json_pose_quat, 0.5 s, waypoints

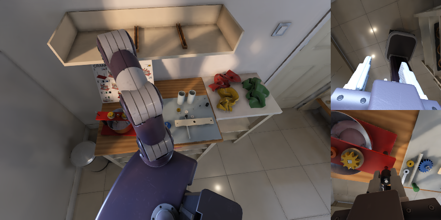R 294 -380 184, 0 0 -100, -62 -78 1, 21. L 260 249 293, 0 0 -100, 0 -100 0, 60. Base. Head -67 58. Camera -32 -64 894, 21 -49 -85, -92 -40 0
{"right": {"position": [0.294, -0.380, 0.184], "rotation": [0.003, 0.944, -0.331, -0.002], "gripper": 0.021}, "left": {"position": [0.260, 0.249, 0.293], "rotation": [0.000, 1.000, 0.000, -0.001], "gripper": 0.060}, "base": [0.000, 0.000, 0.000], "head": [-1.161, 1.013]}

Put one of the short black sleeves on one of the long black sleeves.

{"right": {"position": [0.294, -0.380, 0.159], "rotation": [0.003, 0.944, -0.331, -0.001], "gripper": 0.000}, "left": {"position": [0.260, 0.248, 0.293]}, "head": [-1.159, 1.012]}
